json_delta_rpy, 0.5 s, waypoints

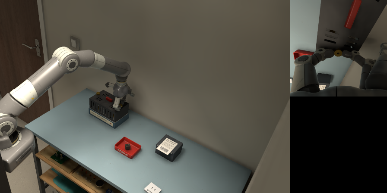R 712 -277 140, 6 0 -100, 100 0 6, 21, tips 0 -25 157, 30 122 159, 0 20 159, -30 123 159. Base. Camera -629 -861 1272, 77 25 -58, 37 -93 9

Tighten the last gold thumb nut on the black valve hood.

{"arm": {"position": {"x": -0.3, "y": -1.1, "z": -0.2}, "rotation": {"roll": 0.1, "pitch": 0.1, "yaw": -43.3}, "grip": 0.03, "thumb": {"thumb_x": 0.0, "thumb_y": 4.0, "thumb_z": -1.0}, "index": {"index_x": 0.0, "index_y": -15.4, "index_z": 10.6}, "middle": {"middle_x": 0.0, "middle_y": -6.0, "middle_z": -2.0}, "ring": {"ring_x": 0.0, "ring_y": -16.1, "ring_z": 11.2}}}
